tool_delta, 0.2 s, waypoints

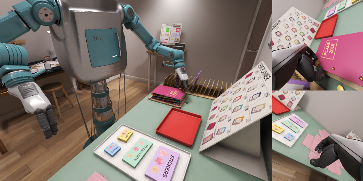R -259 264 306, 0 100 0, 73 0 -69, 33, tips 15 23 124, 21 71 125, 4 71 125. L 269 377 765, 0 100 1, -31 -1 95, 17, tips 17 -24 107, 17 -69 108, 6 -44 69. Base. Camera 427, -1 44 90, 100 2 0

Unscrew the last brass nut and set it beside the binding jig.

R500500500500500500501t500500500i500500500m500500500 L499499499500500548499t500500500i500500500m500500504 B500500500
